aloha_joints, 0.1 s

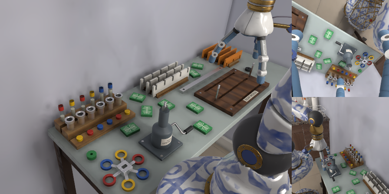R joints 5 -14 -42 119 -10 71 -133, 233 -241 324, 0 0 -100, 0 100 0, 142, tips 0 -82 147, 71 41 147, -71 41 147. Torso joints 533. Base. Camera -12 408 653, 55 -60 -58, -71 -70 5
[0.086, -0.236, -0.735, 2.084, -0.167, 1.239, -2.323, 1.00, 0.000, -0.082, 0.147, 0.071, 0.041, 0.147, -0.071, 0.041, 0.147, 0.533, 0.000, 0.000, 0.000]

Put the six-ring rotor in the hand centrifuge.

[0.084, -0.243, -0.714, 2.105, -0.168, 1.227, -2.287, 1.00, 0.000, -0.079, 0.147, 0.068, 0.040, 0.147, -0.068, 0.040, 0.147, 0.533, 0.000, 0.000, -0.001]
